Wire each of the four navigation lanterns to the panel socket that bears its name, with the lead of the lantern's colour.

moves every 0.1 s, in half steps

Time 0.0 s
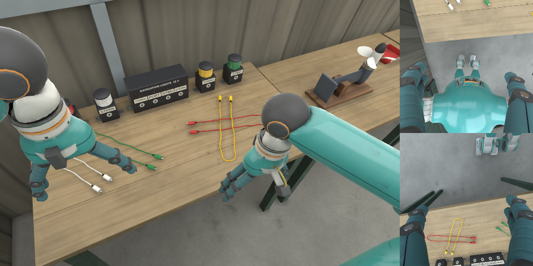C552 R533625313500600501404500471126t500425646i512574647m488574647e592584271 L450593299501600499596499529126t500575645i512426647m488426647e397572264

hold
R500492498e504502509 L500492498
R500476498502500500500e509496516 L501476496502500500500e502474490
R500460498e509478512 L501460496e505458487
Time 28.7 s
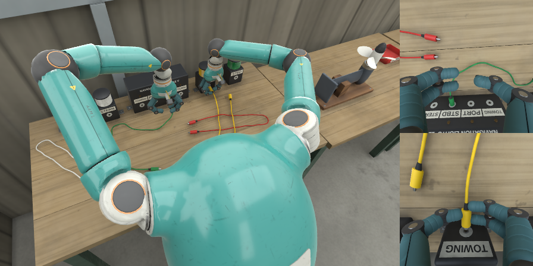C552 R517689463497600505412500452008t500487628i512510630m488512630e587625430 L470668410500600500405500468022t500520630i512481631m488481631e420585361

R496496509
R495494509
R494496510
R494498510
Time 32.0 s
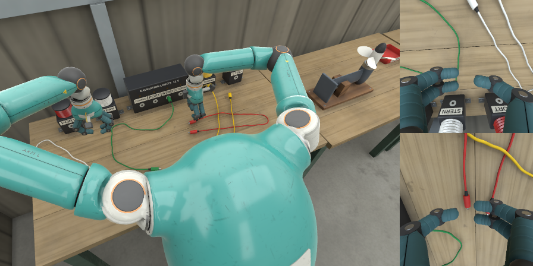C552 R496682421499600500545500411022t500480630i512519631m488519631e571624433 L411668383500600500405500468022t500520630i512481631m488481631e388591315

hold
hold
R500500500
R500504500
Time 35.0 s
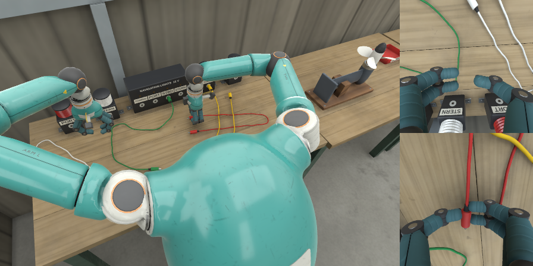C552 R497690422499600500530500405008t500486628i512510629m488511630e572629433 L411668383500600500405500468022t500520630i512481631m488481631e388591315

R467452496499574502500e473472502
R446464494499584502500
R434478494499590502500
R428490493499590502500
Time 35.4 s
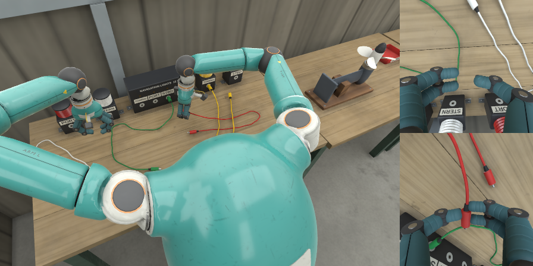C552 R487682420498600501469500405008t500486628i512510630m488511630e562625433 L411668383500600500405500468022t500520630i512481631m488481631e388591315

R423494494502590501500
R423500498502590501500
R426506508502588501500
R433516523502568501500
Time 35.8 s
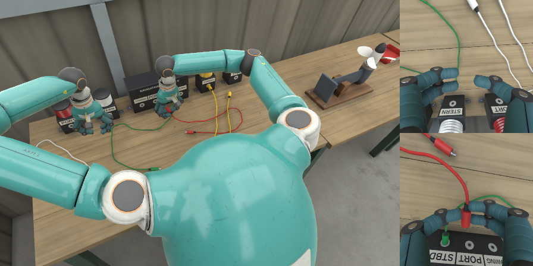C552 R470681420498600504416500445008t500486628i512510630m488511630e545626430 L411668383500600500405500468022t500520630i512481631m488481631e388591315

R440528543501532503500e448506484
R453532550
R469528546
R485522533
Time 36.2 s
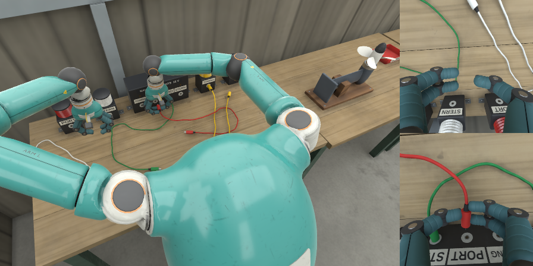C552 R460687429498600504409500458008t500486628i512510630m488511630e535628426 L411668383500600500405500468022t500520630i512481631m488481631e388591315

R495512513502500501500
R499502502
hold
hold
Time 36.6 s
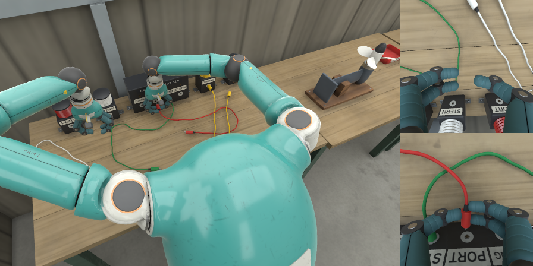C552 R459689432498600505409500458008t500486628i512510630m488511630e535629426 L411668383500600500405500468022t500520630i512481631m488481631e388591315

R499500502502498501500
R497498507502494501500
R496498509504490501500
R496498509503490503500
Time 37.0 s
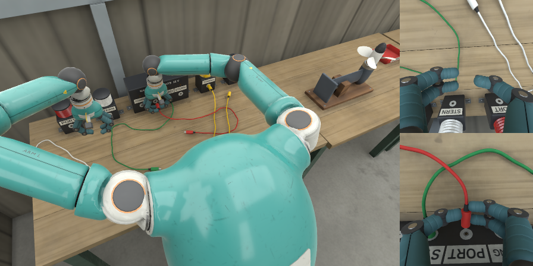C552 R458689433497600506411500454008t500486628i512510630m488511630e535629426 L411668383500600500405500468022t500520630i512481631m488481631e388591315

R496498511503490503500
R496500511
R496500509
R495500509
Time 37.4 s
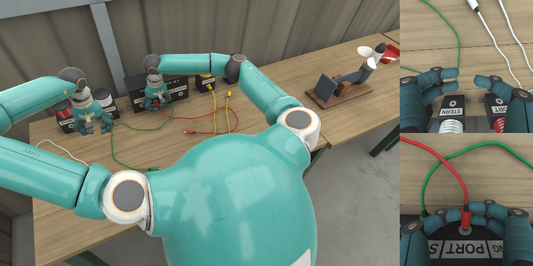C552 R457688435495600508413500450008t500486628i512510630m488511630e535629426 L411668383500600500405500468022t500520630i512481631m488481631e388591315

R495500509
R496498511
R495498513
R494500515
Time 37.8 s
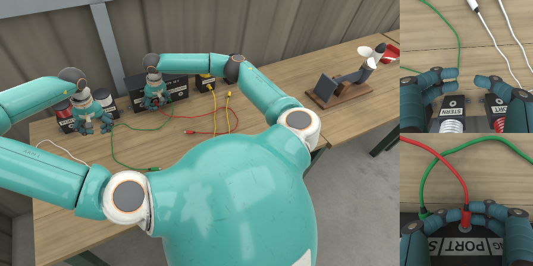C552 R457688436495600507413500450008t500486628i512510630m488511630e534629425 L411668383500600500405500468022t500520630i512481631m488481631e388591315

R493500517502500501500
R493498519
R491498522
hold
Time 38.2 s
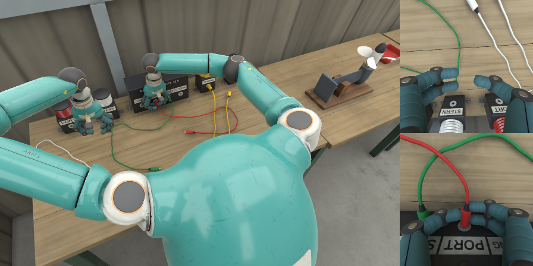C552 R456689437496600507414500449008t500486628i512511630m488511630e533629425 L411668383500600500405500468022t500520630i512481631m488481631e388591315

hold
R494498521t500511494i500490495m500490495
R493498523t500515491i500487493m500487493
R492498525
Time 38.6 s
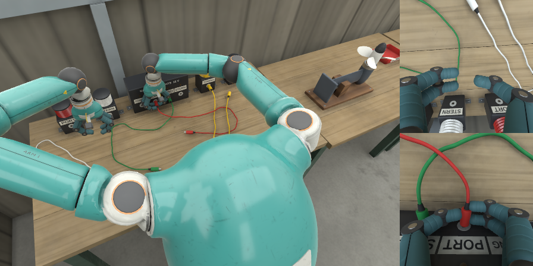C552 R456689438495600508414500449007t500486628i512511630m488510630e533629425 L411668383500600500405500468022t500520630i512481631m488481631e388591315

hold
Rt500516491
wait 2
R496498509500500500500t500515491i500488493m500488493 L510504506498520499500e505492510
R499500502t500508495i500495496m500495496 L522506509498542499500
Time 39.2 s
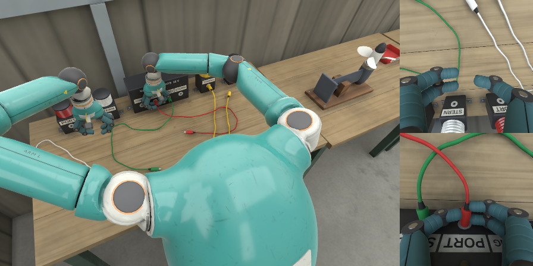C552 R456688438495600508414500449007t500486629i512510630m488510630e533629425 L412668383500600500404500474022t500520630i512481631m488481631e388591316

R499500502t500499499i500504499m500504499 L532508512500558500500
R500496500t500494501i500509500m500508500 L539510511500570500500
R499480497t500493502i500509501m500508501 L545508511500578500500
R504462491t500494501i500507501m500507501 L549508513500584500500e511494532
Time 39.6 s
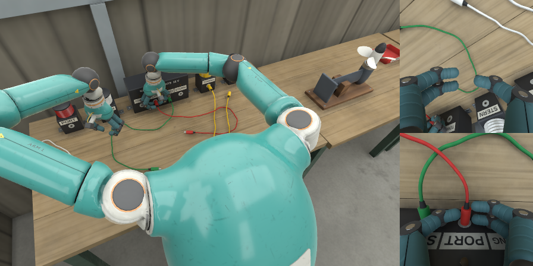C552 R456687438495600508414500449018t500482629i512517630m488517630e533628425 L420670386500600500403500524022t500520630i512481631m488481631e389591322

R515454472t500497501i500503501m500503501 L549508513500586500500
R528454455t500500499 L549508513500586500500
R553462452t500501500i500499500e552476520 L549508513499586497500
R582476461m500499500 L549508513498586499500
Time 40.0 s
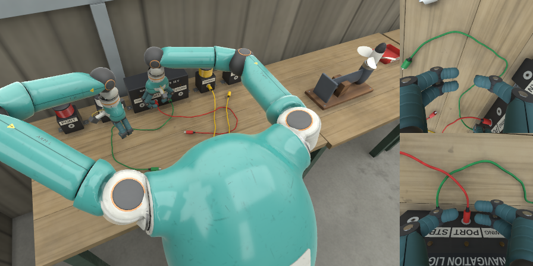C552 R460678431495600508414500449024t500479629i512520631m488520631e540623428 L430671388500600500432500574022t500520630i512481631m488481631e392591330

R603484489497500497500 L550508515500586500500e516504541
R612488516 L551510513500588500500e517502539
R611488528494500498500 L549508513501586498500e518504537
R613490529 L549508513501586498500e518506537
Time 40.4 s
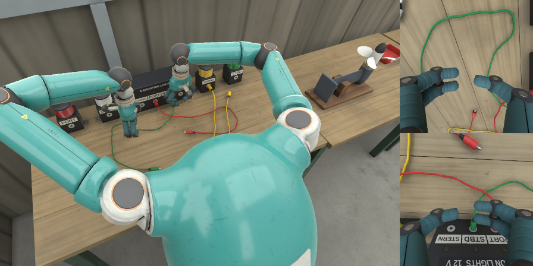C552 R483674430496600507414500449022t500480630i512519631m488519631e563621433 L441673391500600500492500600022t500520630i512481631m488481631e396592339

R613490529497500497500 L549508513500586500500
R613490529497500497500 L549508513500588500500
R611490528495500496500 L548508514500586500500
R613488529 L549510513500586500500e525510540
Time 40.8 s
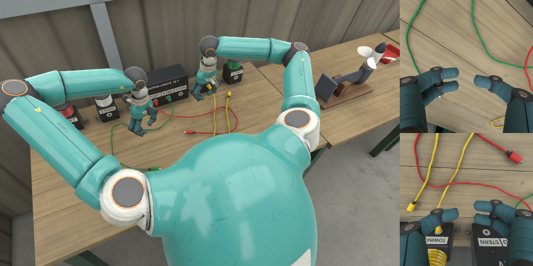C552 R511672437498600503414500449022t500480630i512519631m488519631e587619430 L453675395500600499562500579022t500520630i512481631m488481631e400595348

R611490528496500499500 L549510513500588500500e528508539
R606490526496500499500 L549508513501588498500e529510537
R594492524497500497500 L549508513501586498500
R580490520 L549506513500586500500
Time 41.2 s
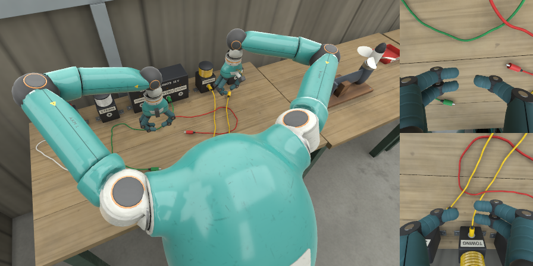C552 R534669443499600501414499449022t500480630i512519631m488519631e607615422 L464677398500600499597500524022t500520630i512481631m488481631e406597356

R563494516499500497500 L547510512500586500500
R547496512e530484479 L549508513501588498500
R525498508e516488487 L549508513501588498500
R507498503 L548508514502586501500
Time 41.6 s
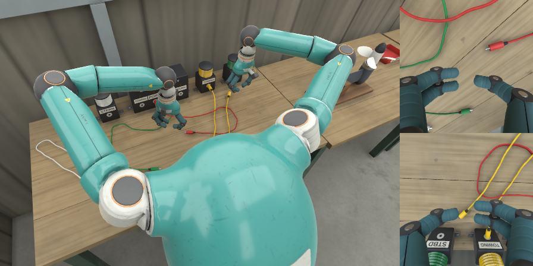C552 R545668446500600500414500449022t500480630i512519631m488519631e614612417 L475679401500600499591499459022t500520630i512481631m488481631e413601364

L549510513502586501500
L549508513500586500500e537510527
L547508512500586500500
L546508514500582500500
